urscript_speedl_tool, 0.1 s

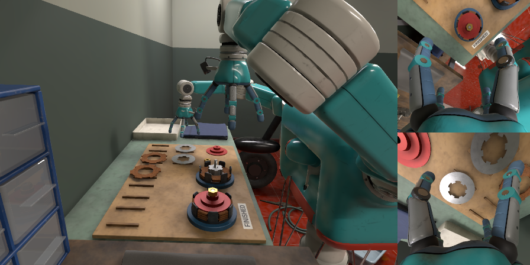R -63 347 1090, -1 100 0, -100 -1 8, 126, tips 0 -70 123, 90 0 114, 0 70 124, -93 0 112. L 75 129 531, 0 100 0, 5 0 100, 126, tips 0 73 123, 73 0 123, 0 -73 123, -73 0 123. Base. Camera 1223, 1 31 95, 100 -2 0

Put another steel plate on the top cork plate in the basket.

speedl(in_tool([0.000, 0.010, 0.006, 0.00, 0.00, 0.00]), a=5) # right
rq_move(0) # right
set_thumb([0.000, 0.000, 0.000]) # right
set_index([0.000, 0.000, 0.000]) # right
set_middle([0.000, 0.000, 0.000]) # right
set_ring([0.000, 0.000, 0.000]) # right
speedl(in_tool([0.014, 0.002, 0.005, 0.00, 0.00, 0.00]), a=5) # left
rq_move(0) # left
set_thumb([0.000, 0.000, 0.000]) # left
set_index([0.000, 0.000, 0.000]) # left
set_middle([0.000, 0.000, 0.000]) # left
set_ring([0.000, 0.000, 0.000]) # left
set_base([0.029, -0.004, 0.09])
